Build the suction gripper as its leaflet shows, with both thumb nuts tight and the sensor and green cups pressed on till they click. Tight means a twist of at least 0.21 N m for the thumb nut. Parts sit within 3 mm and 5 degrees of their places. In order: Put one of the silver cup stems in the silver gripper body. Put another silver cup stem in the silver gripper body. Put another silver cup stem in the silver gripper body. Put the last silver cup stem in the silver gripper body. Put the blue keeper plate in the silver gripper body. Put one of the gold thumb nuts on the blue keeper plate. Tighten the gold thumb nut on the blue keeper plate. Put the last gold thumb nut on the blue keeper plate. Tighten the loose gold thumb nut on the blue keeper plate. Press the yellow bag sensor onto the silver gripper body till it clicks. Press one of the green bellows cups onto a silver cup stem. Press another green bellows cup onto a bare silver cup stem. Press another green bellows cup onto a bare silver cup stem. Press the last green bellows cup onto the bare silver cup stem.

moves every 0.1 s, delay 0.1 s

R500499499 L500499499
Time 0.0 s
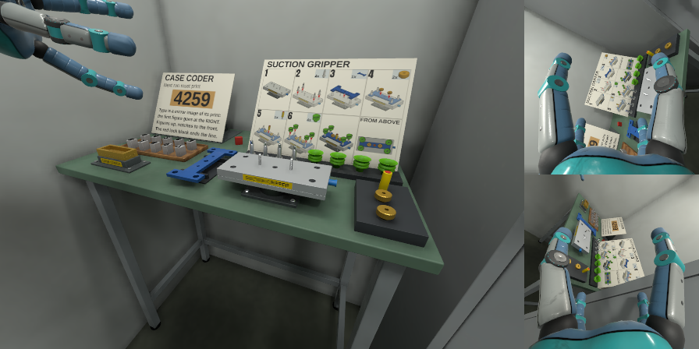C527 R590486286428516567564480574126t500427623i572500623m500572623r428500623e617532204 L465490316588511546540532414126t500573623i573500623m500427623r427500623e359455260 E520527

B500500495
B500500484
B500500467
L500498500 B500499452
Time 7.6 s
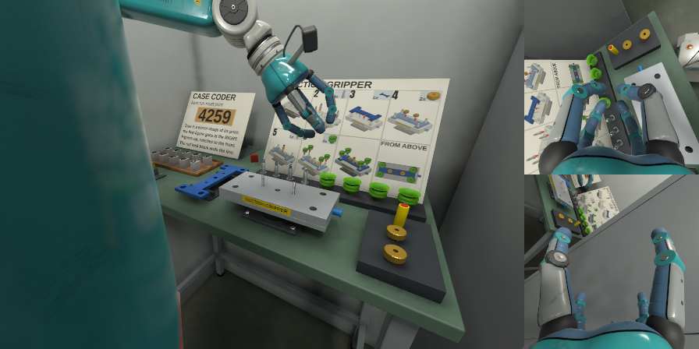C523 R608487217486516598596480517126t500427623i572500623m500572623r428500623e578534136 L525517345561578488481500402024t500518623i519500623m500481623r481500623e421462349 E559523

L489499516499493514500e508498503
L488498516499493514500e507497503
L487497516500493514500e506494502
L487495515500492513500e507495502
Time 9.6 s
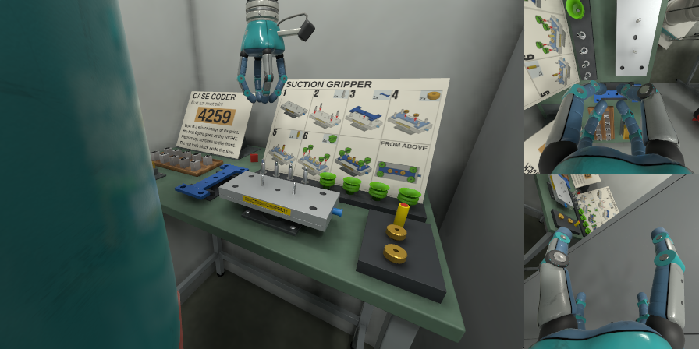C523 R608487217486516598596480517126t500427623i572500623m500572623r428500623e578534136 L501505366501600500526499404024t500518623i519500623m500481623r481500623e429454351 E559523

hold
hold
hold
hold
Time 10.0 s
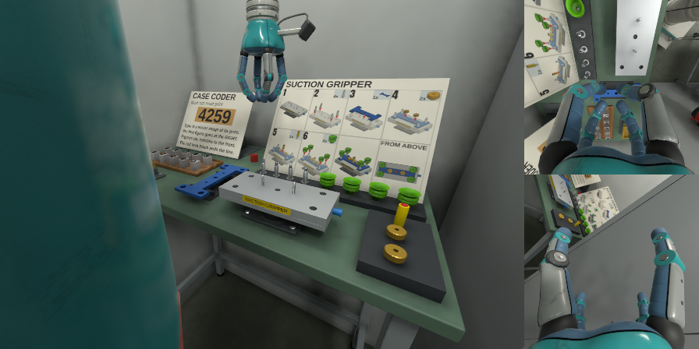C523 R608487217486516598596480517126t500427623i572500623m500572623r428500623e578534136 L501505366500600500527500404024t500518623i519500623m500481623r481500623e430454351 E559523

L499498500
hold
L499497499
hold
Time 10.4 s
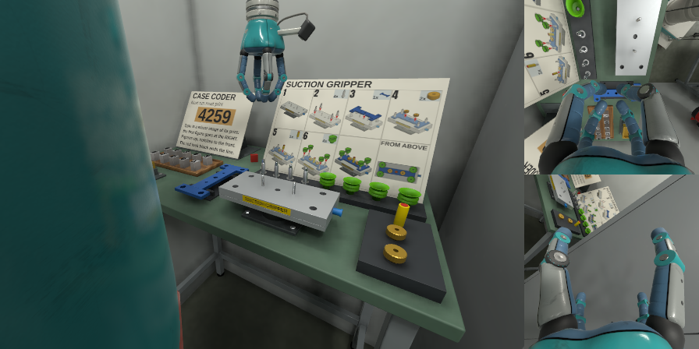C523 R608487217486516598596480517126t500427623i572500623m500572623r428500623e578534136 L501505365500600500527500404024t500518623i519500623m500481623r481500623e430454351 E559523

L499498500
hold
L501502503501501500500
L505509509e507502503
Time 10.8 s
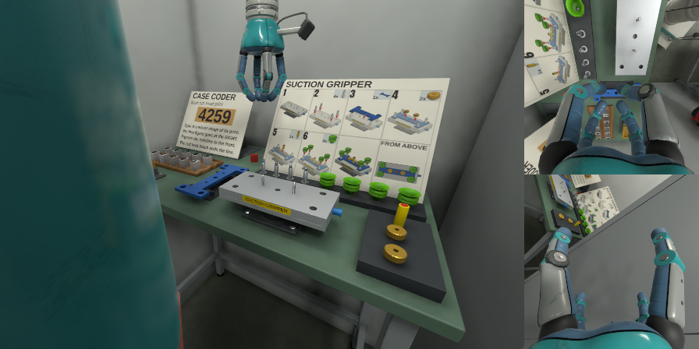C523 R608487217486516598596480517126t500427623i572500623m500572623r428500623e578534136 L501505366500600500526500403024t500518623i519500623m500481623r481500623e430455351 E559523

L510518517
L514527525
L516535528
L515539527
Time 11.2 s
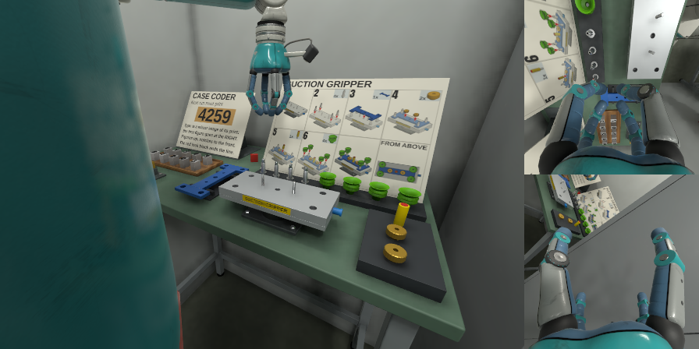C523 R608487217486516598596480517126t500427623i572500623m500572623r428500623e578534136 L507517376500600500526500403024t500518623i519500623m500481623r481500623e437460355 E559523

L511541521
L507540513
L503535507
L501526503
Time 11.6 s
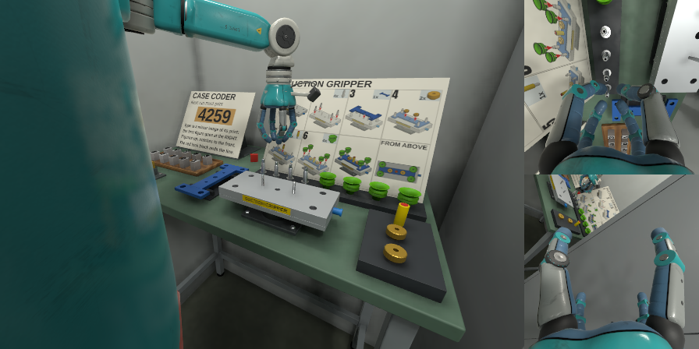C523 R608487217486516598596480517126t500427623i572500623m500572623r428500623e578534136 L510535383500600500526500403024t500518623i519500623m500481623r481500623e443469357 E559523

L500516501
L499506500
hold
hold
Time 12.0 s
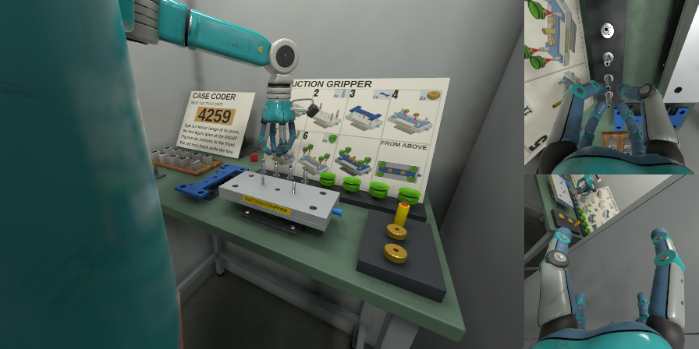C523 R608487217486516598596480517126t500427623i572500623m500572623r428500623e578534136 L510540383500600500526500403024t500518623i519500623m500481623r481500623e444471358 E559523

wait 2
L500501502
L501505504
L501507504
L500508504
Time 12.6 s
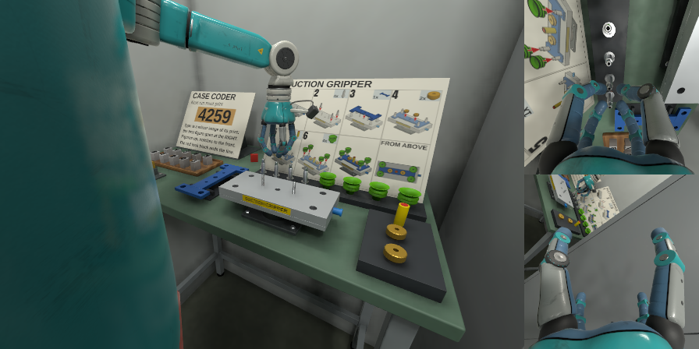C523 R608487217486516598596480517126t500427623i572500623m500572623r428500623e578534136 L511542384500600500526500403024t500518623i519500623m500481623r481500623e445472358 E559523

L500516503
L500524501t500496500i496500500m500504500r504500500
L499520500t500495500i495500500m500505500r505500500
L499510500i495500500m500505500r505500500
